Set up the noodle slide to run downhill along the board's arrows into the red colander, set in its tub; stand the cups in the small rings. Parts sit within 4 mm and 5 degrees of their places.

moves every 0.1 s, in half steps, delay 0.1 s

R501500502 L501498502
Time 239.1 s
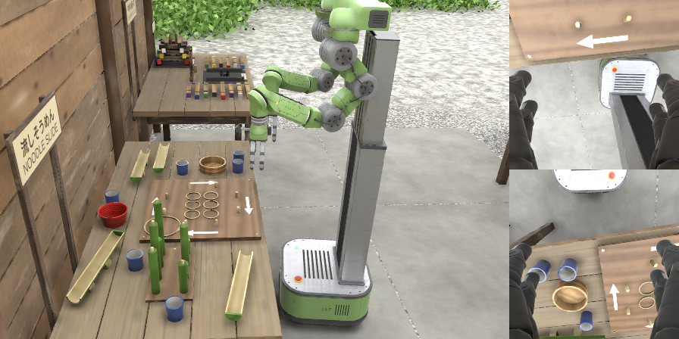C528 R522704731500600500495500400126t518426647i518574647m482574647r482426647e580658778 L507704665500600500505500600126t518574647i518426647m482426647r482574647e578666682

R490498515 L486500497500514500500
R473498537 L462500490500536500500e462498490
R456498562500498500500e494502501 L440500485500554500500e442490486
R443498579500496500500e488506500 L432500485500560500500e438484486
R437496589e484500500 L435498481500562500500
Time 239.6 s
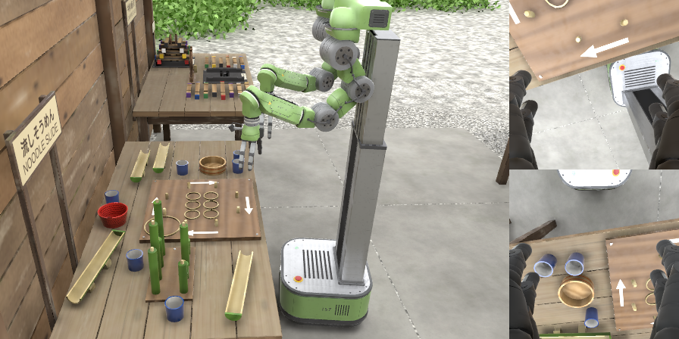C528 R517704737500600500495500400126t518426647i518574647m482574647r482426647e579657778 L500704663500600500527500596126t518574647i518426647m482426647r482574647e571665680

R437494597501498502500 L442490477499562503500
R442494601501496502500 L454482467499562503500
R446492605e470498504 L468474459499562503500
R455492607503496501500 L477468451500562500500
R459492611503496501500 L483466445500562500500
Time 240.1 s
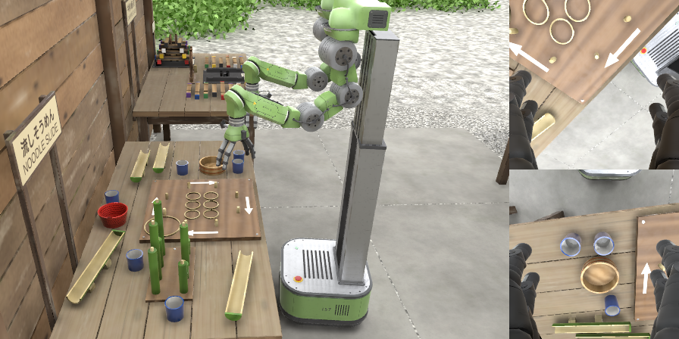C528 R499703764500600499499499400126t518426647i518574647m482574647r482426647e574657779 L485701654500600500577500564126t518574647i518426647m482426647r482574647e556663676

R468492613 L485462441498562501500
R477494617501496502500 L491460438498562501500
R489494617e479500520 L494456436500562500500
R499494618503496501500 L497454434500562500500
R509494619503496501500 L499456433498562501500
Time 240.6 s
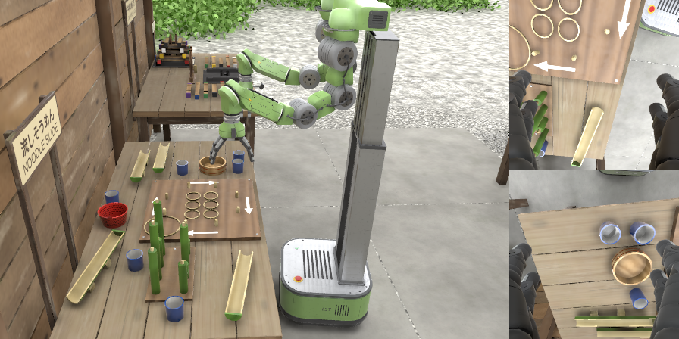C528 R493701793500600499502499400126t518426647i518574647m482574647r482426647e568655783 L482691638501600501599499514126t518574647i518426647m482426647r482574647e548657669

R520494619503496501500 L500456434498560501500
R530494615 L500458442498554501500
R539496612503496501500e500502523 L501464451500544500500
R549496608 L500478469500528500500
R557496606502496499500 L502488487498514501500
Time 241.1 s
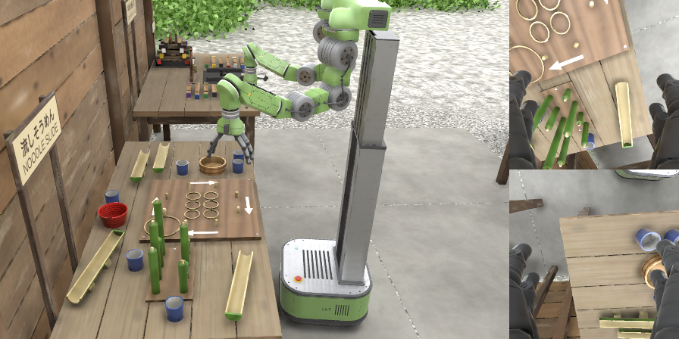C528 R498700820500600499505499400126t518426647i518574647m482574647r482426647e566654789 L482682624500600501596500470126t518574647i518426647m482426647r482574647e543647661

R564498602502496499500 L503498501498504501500
R571500598e512504521 L504498502
R579500588502498499500e515506517
R585498582502496499500
R593494572
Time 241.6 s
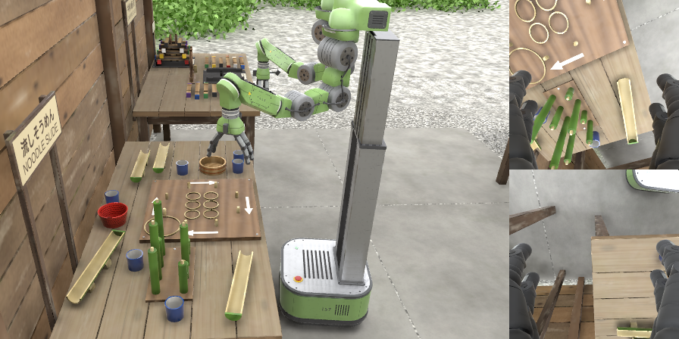C528 R516700847500600499508499400126t518426647i518574647m482574647r482426647e569654794 L482681622500600500594500465126t518574647i518426647m482426647r482574647e543646660

R598492562502496499500e523502507
R595488550
R588490538502498499500
R573490528
R556492520
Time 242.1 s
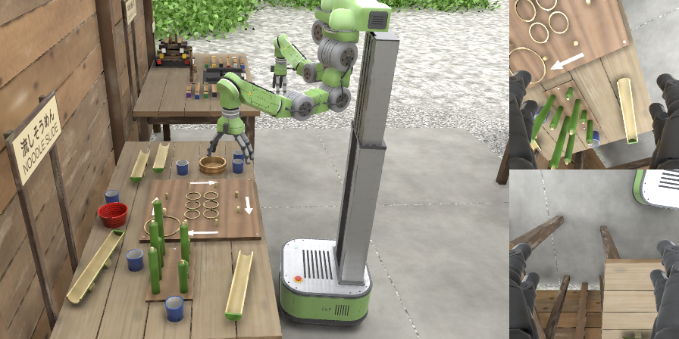C528 R539698861499600500511500401126t518426647i518574647m482574647r482426647e575654796 L482681622500600500594500465126t518574647i518426647m482426647r482574647e543646660

R536494513499498498500
hold
hold
hold
hold
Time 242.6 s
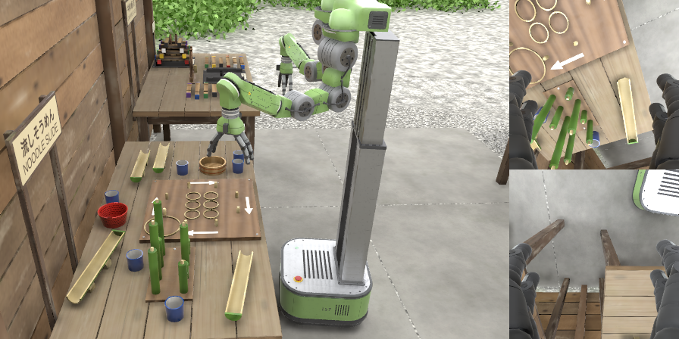C528 R545697863500600499512499401126t518426647i518574647m482574647r482426647e577652796 L482681622500600500594500465126t518574647i518426647m482426647r482574647e543646660

hold
R504498500
L504498500
hold
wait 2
B501502500
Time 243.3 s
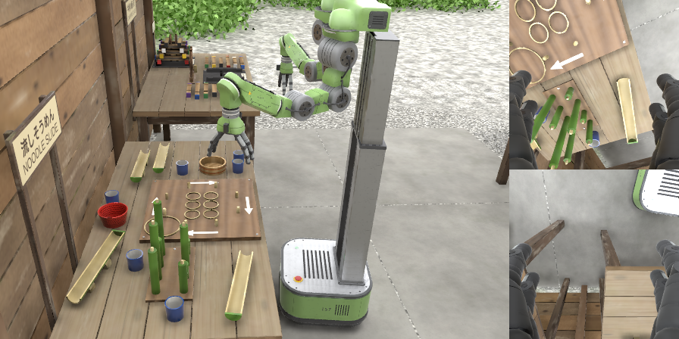C528 R545697863500600499512499401126t518426647i518574647m482574647r482426647e577652796 L482681622500600500594500465126t518574647i518426647m482426647r482574647e543646660

B505507501
B511514503
R500498496 B517522505
B522529506
B527535507
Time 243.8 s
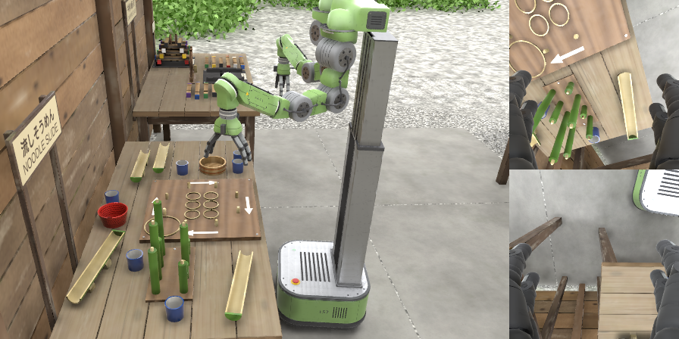C528 R540697858500600499513499401126t518426647i518574647m482574647r482426647e572652791 L479680616500600500594500466126t518574647i518426647m482426647r482574647e539646655

B531541508
B535546509
B538550510
B541554511
B543557512
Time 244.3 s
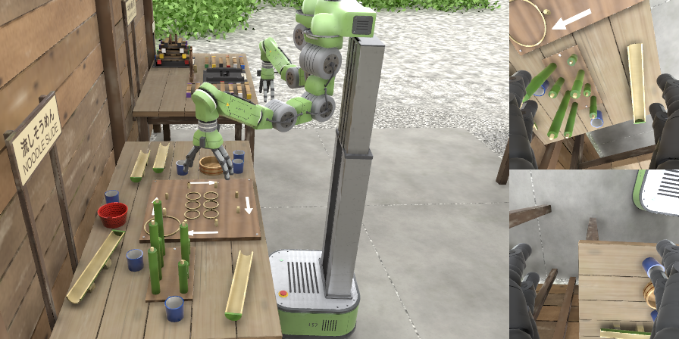C528 R517697833500600499516499401126t518426647i518574647m482574647r482426647e553652769 L463681590500600500595500469126t518574647i518426647m482426647r482574647e524646633

B544559512
B545559512
B545559512
B544558512
B542556511
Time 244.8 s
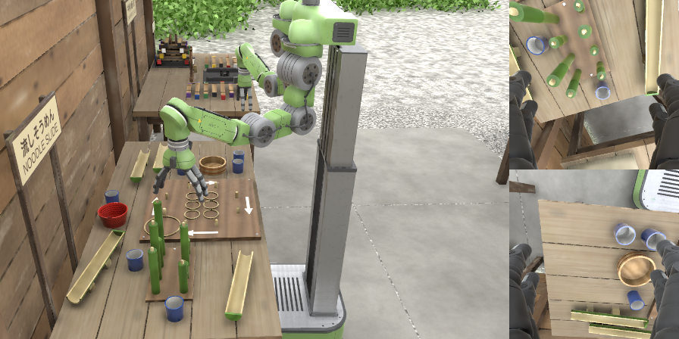C528 R488697799500600500520500402126t518426647i518574647m482574647r482426647e528652738 L445681554500600500596500473126t518574647i518426647m482426647r482574647e505646600

B540553511
B537549510
B534545509
B530539508
B525533507
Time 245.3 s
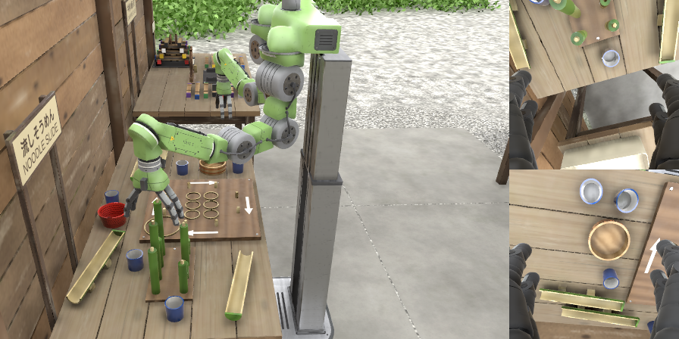C528 R467697773500600500523500403126t518426647i518574647m482574647r482426647e506652710 L432681526500600500597500476126t518574647i518426647m482426647r482574647e489646571

B520527505
B515520504
B510513503
hold
hold
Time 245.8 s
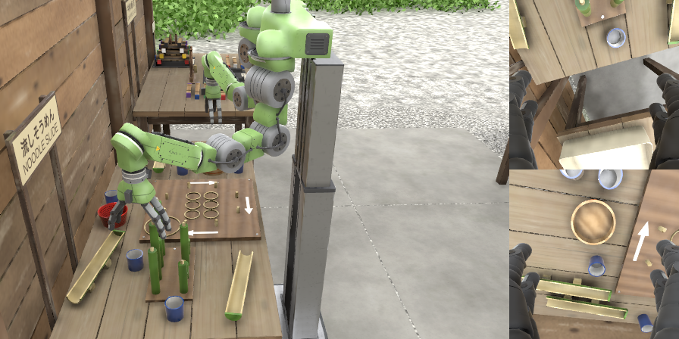C528 R455697757500600500525500403126t518426647i518574647m482574647r482426647e496652696 L425681510500600500597500478126t518574647i518426647m482426647r482574647e481646557

hold
hold
hold
hold
hold
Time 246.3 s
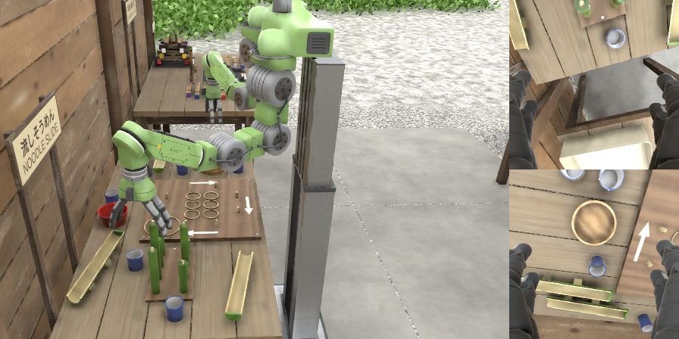C528 R456697759500600499525499403126t518426647i518574647m482574647r482426647e496652696 L426681511500600500597500478126t518574647i518426647m482426647r482574647e481646557

hold
hold
hold
hold
R503502501 L503502501
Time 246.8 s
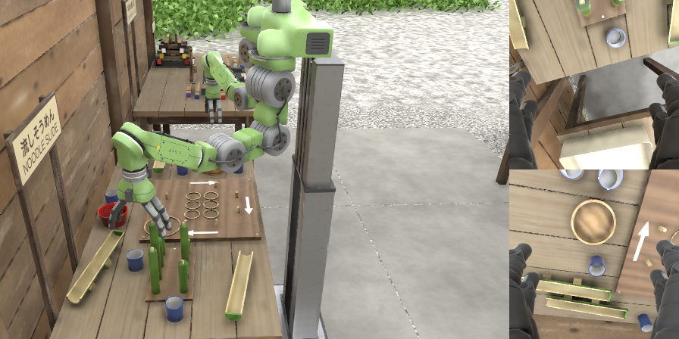C528 R456697758500600500525499403126t518426647i518574647m482574647r482426647e496652696 L426681511500600500597500478126t518574647i518426647m482426647r482574647e481646557

R500512500e500512500 L500512500e499512498
R500526500e500528500 L500526500e499526498
R502540499e500540500 L502540499e500540500
R503550501e502548499 L503550501e500550500
R503554501e500552500 L503552501e500554500
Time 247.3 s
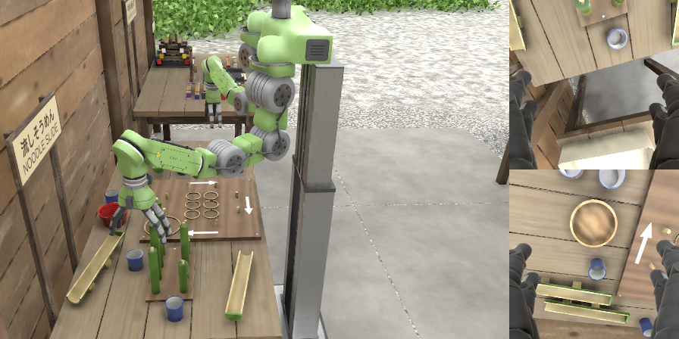C528 R456703758500600500525500403126t518426647i518574647m482574647r482426647e496657696 L425687511500600500597500478126t518574647i518426647m482426647r482574647e481651557

R503552501e500552500 L503550501e500552500
R502548499e500548500 L503548501e500548500
R502546499e500546500 L503546501e500546500
R502544499e500544500 L501542502e499544498
R503540501e500542500 L500540500e499542498
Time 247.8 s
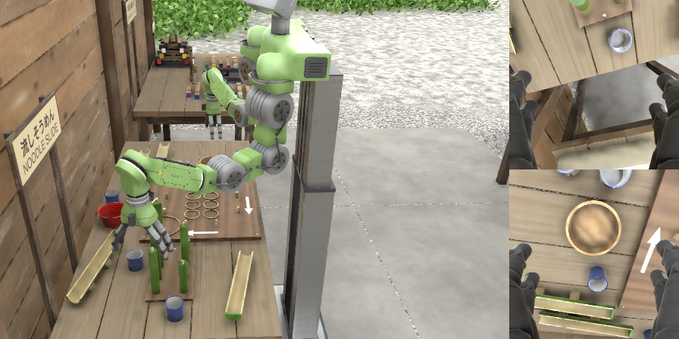C528 R456717758500600499525499403126t518426647i518574647m482574647r482426647e496670695 L426700511500600500597500478126t518574647i518426647m482426647r482574647e481664557

R503542501e500544500 L502542499e499544498
R501542502e498544501 L503542501e500544500
R500542500e498544501 L503542501e500544500
R502540499e500542500 L503540501e500542500
R503536501e500538500 L503536501e499538498
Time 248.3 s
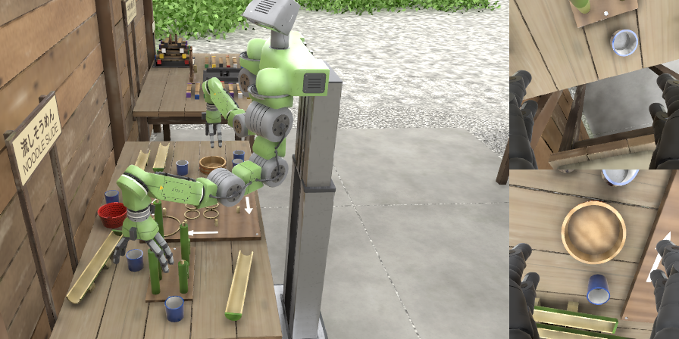C528 R456727758500600500525499403126t518426647i518574647m482574647r482426647e496681696 L426710511500600500597500478126t518574647i518426647m482426647r482574647e481676557

R503524501e499530503 L503524501e500528500
hold
hold
hold
Re498502501 Le500502500
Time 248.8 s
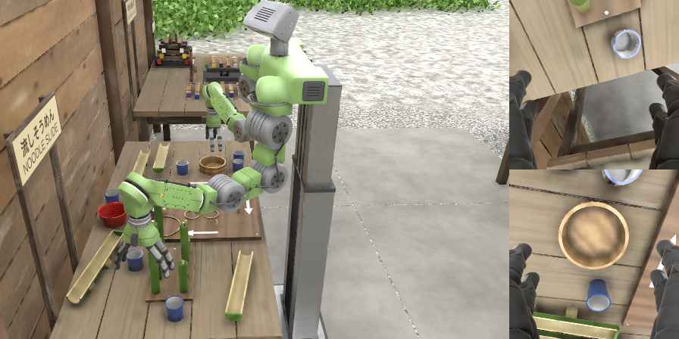C528 R456732758500600499525499403126t518426647i518574647m482574647r482426647e496687696 L426716511500600500597500478126t518574647i518426647m482426647r482574647e481681557

hold
R500506500
R498526501
R497548499
R496558500
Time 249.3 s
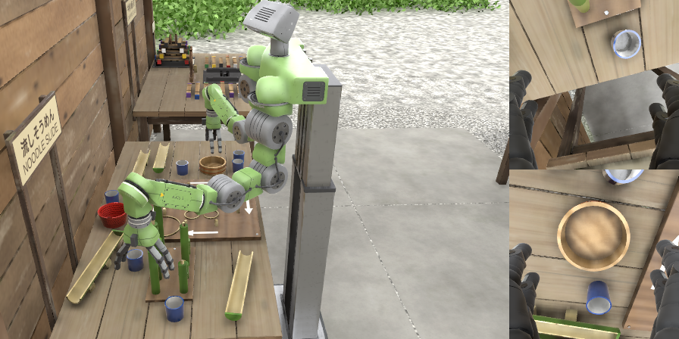C528 R455735758500600499525499403126t518426647i518574647m482574647r482426647e496688696 L426716511500600500597500478126t518574647i518426647m482426647r482574647e481681557

R496556500
R497540499
R502524499
R502510499
hold
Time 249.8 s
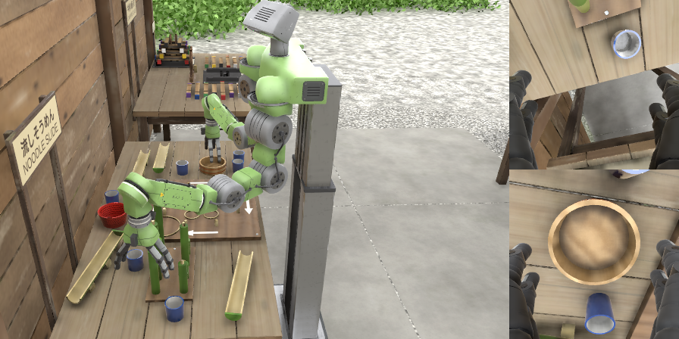C528 R454746758500600499525499403126t518426647i518574647m482574647r482426647e496694695 L426716511500600500597500478126t518574647i518426647m482426647r482574647e481681557

hold
R503502501
R503512501
R503524501
R503540501
R501548502
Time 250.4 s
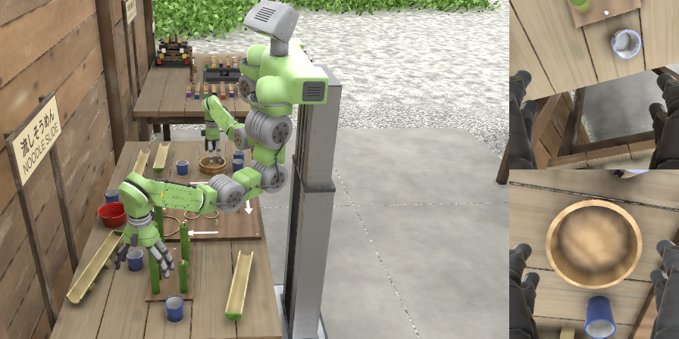C528 R455748758500600499525499403126t518426647i518574647m482574647r482426647e496696695 L426716511500600500597500478126t518574647i518426647m482426647r482574647e481681557

R502546499
R502534499
R502518499
hold
hold
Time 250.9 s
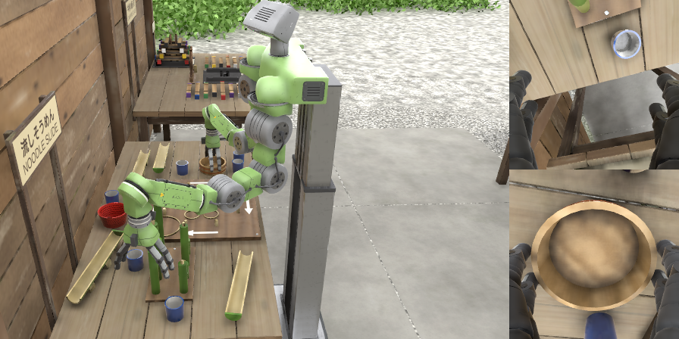C528 R454758758500600499525499403126t518426647i518574647m482574647r482426647e497700694 L426716511500600500597500478126t518574647i518426647m482426647r482574647e481681557

hold
Rt500503500i500497500m500497500r500503500
Rt500508500i500492500m500492500r500508500
Rt500512500i500488500m500488500r500512500
Rt500510500i500495500m500492500r500502500
Rt500501501i500495502m500496502r500505502
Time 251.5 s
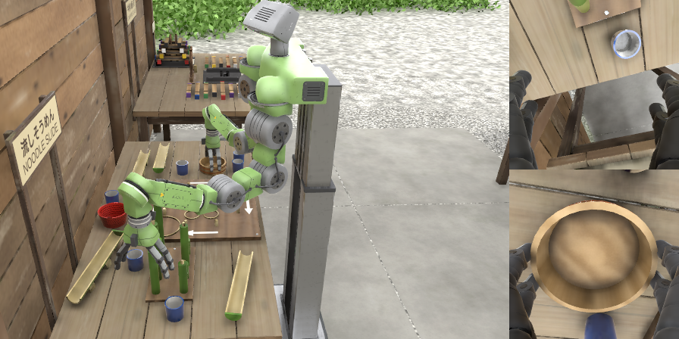C528 R455758758500600499525499403120t518433646i518569646m482568646r482431646e497700694 L426716511500600500597500478126t518574647i518426647m482426647r482574647e481681557

Rt500505503i500485504m500486504r500514504
Rt500512504i500476505m500477505r500524505
Rt500514503i500476504m500477504r500525504
Rt500514503
Ri500478504
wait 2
R500474500
R496446498
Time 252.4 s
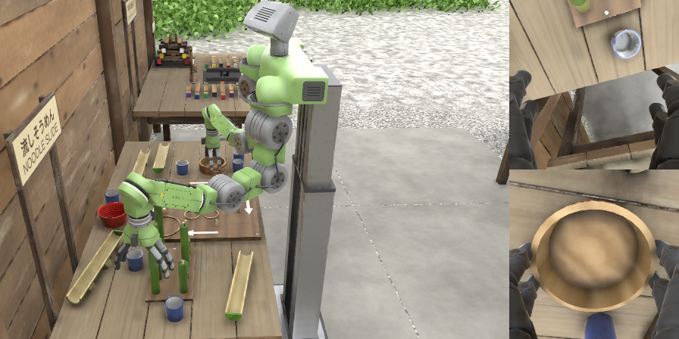C528 R455758758500600499525499403118t519433647i518567647m482567647r482432647e497700694 L426716511500600500597500478126t518574647i518426647m482426647r482574647e481681557

R480428486500498500500
R463428473500494500500
R444434457500490500500
R430446446500490500500
R421468435498488501500
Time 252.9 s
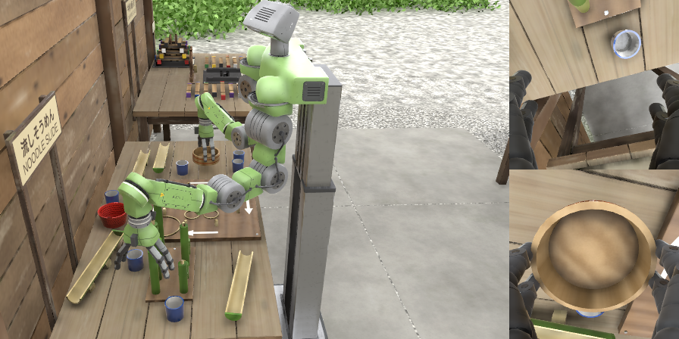C528 R447742753500600500529500404118t519433647i518567647m482567647r482432647e495694694 L426716511500600500597500478126t518574647i518426647m482426647r482574647e481681557

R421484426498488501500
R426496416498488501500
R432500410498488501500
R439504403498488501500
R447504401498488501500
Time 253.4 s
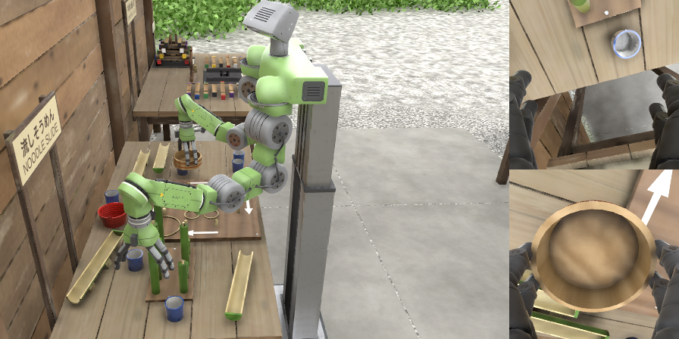C528 R426738731501600500540500408118t519433647i518567647m482567647r482432647e490693692 L426716511500600500597500478126t518574647i518426647m482426647r482574647e481681557

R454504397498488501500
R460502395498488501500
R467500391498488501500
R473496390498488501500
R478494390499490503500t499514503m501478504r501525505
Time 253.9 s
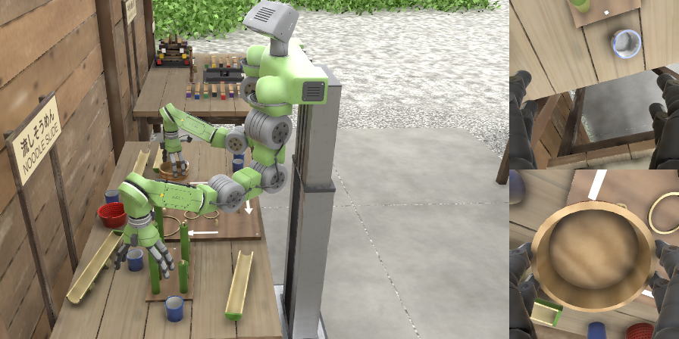C528 R415739703501600500549500413118t519433647i518567647m482567647r482432647e488695687 L426716511500600500597500478126t518574647i518426647m482426647r482574647e481681557

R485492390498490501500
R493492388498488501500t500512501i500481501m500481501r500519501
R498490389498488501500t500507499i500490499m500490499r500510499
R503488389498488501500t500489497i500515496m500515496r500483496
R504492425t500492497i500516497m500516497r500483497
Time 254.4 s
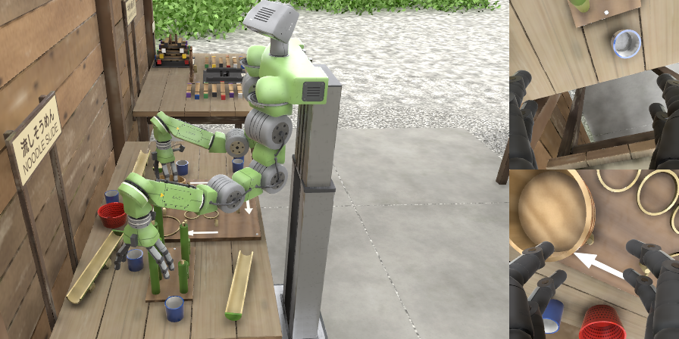C528 R412737674500600501558501418076t518450650i518542650m482541650r482459650e486695681 L426716511500600500597500478126t518574647i518426647m482426647r482574647e481681557

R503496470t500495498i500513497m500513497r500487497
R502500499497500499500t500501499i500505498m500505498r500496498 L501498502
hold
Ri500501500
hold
